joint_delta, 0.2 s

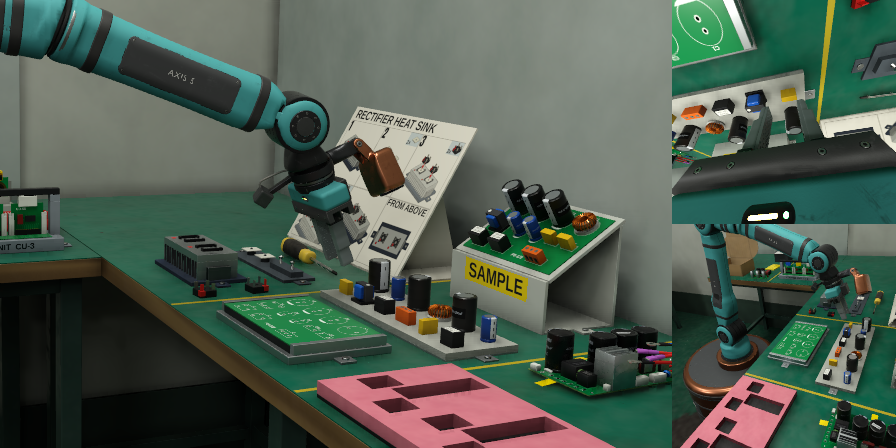R joints 26 1 109 4 48 -10, 668 -279 79, 35 -11 -93, 30 95 0, 36. Camera -610 -1416 442, 73 66 -18, 67 -74 4

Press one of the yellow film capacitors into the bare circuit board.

R490511516497437529500
